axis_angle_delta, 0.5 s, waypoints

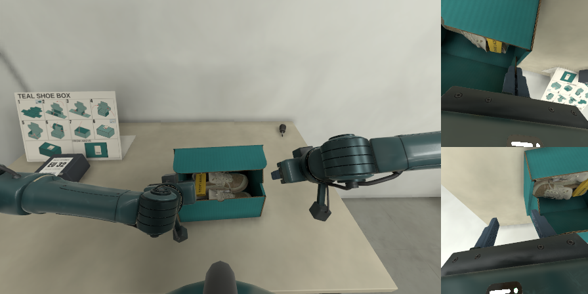R 440 -181 209, 60 5 -80, -15 99 -5, 66. L 448 120 153, 78 7 -63, -10 99 -3, 2. Base. Head 0 39. Camera 115 -1 562, 78 0 -63, 0 -100 0

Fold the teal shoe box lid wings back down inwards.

right position: -4.5 4.9 10.0; rotation: -0.52 0.20 0.83 42.0
left position: 0.0 0.1 -0.1; rotation: -0.76 0.50 0.40 0.6; gripper: 0.0
base: 0.0 0.0 0.0
